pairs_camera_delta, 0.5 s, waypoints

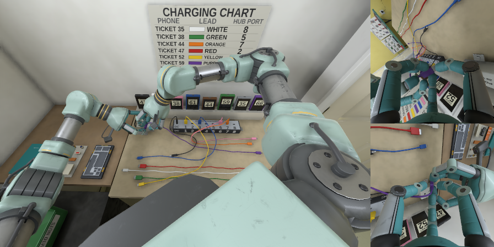R -154 1 584, -50 54 67, -74 -68 -1, 24, tips 0 -21 146, 17 10 147, -18 10 146. L -170 25 613, 79 40 46, -61 49 62, 17, tips 0 15 132, 15 -8 132, -15 -8 132. Base. Head -33 50. Camera 599, 0 -64 -77

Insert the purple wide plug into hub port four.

R: position x=-2 y=+3 z=+2 rotation rx=+0.0 ry=+0.0 rz=+0.0 grip=-1 thumb thumb_x=+0 thumb_y=+2 thumb_z=+0 index index_x=-1 index_y=+0 index_z=+0 middle middle_x=+1 middle_y=+0 middle_z=+0 | L: position x=+0 y=+0 z=+0 grip=-14 thumb thumb_x=+0 thumb_y=+0 thumb_z=+1 index index_x=-6 index_y=+1 index_z=-3 middle middle_x=+5 middle_y=+1 middle_z=-2 | base forward=+0 left=+0 turn_left=+0.0 | head pan=+0.1 tilt=+0.0
